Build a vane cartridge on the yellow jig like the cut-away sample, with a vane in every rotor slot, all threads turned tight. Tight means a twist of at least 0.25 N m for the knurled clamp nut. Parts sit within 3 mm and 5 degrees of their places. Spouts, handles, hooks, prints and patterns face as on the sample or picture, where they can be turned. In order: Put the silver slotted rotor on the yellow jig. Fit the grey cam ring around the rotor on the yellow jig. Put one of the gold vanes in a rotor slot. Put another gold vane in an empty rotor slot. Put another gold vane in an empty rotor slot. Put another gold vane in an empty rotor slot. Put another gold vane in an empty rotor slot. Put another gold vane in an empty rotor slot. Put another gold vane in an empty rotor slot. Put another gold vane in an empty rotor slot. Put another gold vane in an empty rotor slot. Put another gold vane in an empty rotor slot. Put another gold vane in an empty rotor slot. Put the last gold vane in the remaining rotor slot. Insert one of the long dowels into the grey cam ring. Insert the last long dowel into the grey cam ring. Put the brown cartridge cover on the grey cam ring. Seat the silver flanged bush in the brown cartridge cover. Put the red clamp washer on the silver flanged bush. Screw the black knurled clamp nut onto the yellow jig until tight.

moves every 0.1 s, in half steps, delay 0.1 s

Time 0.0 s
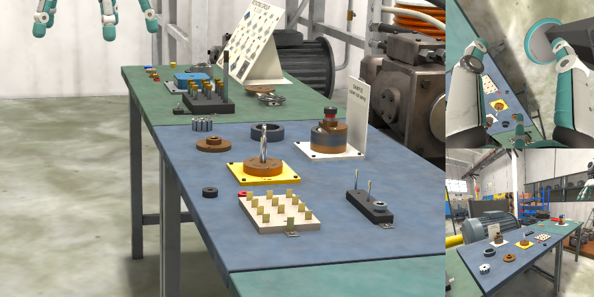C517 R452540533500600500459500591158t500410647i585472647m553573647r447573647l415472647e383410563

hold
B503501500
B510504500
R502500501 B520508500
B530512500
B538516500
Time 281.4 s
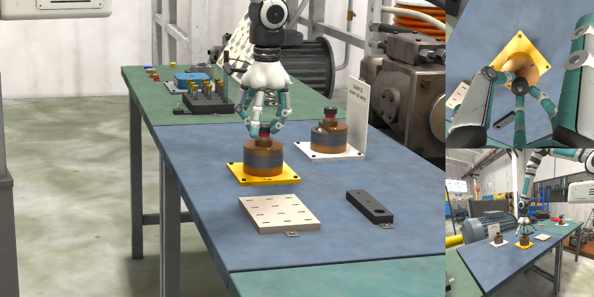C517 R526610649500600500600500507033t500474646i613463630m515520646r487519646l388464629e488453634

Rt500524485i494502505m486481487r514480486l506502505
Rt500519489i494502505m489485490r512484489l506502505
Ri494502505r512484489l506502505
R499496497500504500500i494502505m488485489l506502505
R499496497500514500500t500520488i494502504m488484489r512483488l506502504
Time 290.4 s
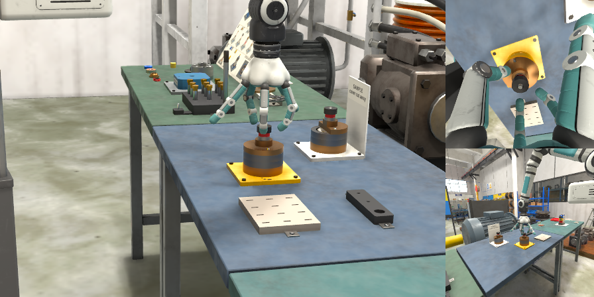C517 R526606649500600500552500415063t500461647i612464630m523532646r477532647l390464632e487451634

R499412497
R499406497
R499410497
R498422499
R498438499
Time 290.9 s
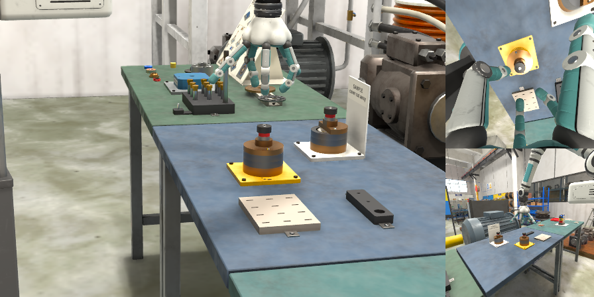C517 R526584649500600500552500415063t500461647i612464630m523532646r477532647l387463629e475435629

R499462497
R499482497
hold
hold
hold
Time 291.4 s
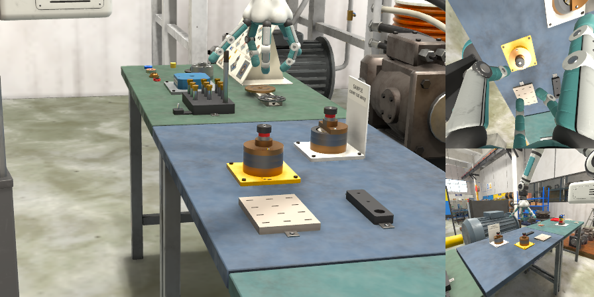C517 R526574649500600500552500414063t500461647i612464630m523532646r477532647l387463629e469430627

R499498497
hold
hold
hold
hold
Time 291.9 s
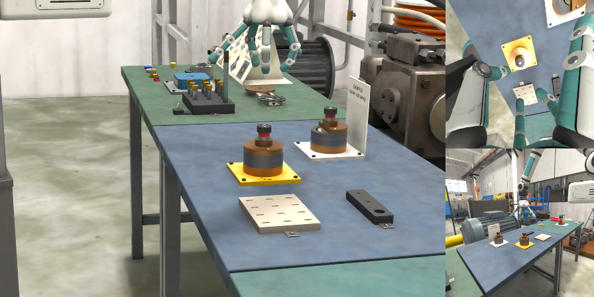C517 R526574649500600500552500414063t500461647i612464630m523532646r477532647l387463629e469430627

hold
hold
hold
hold
hold
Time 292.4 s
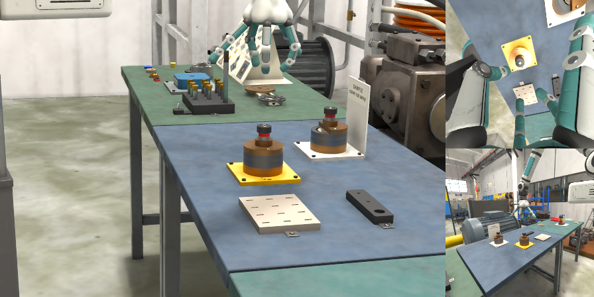C517 R526574649500600500552500414063t500461647i612464630m523532646r477532647l387463629e469430627

done
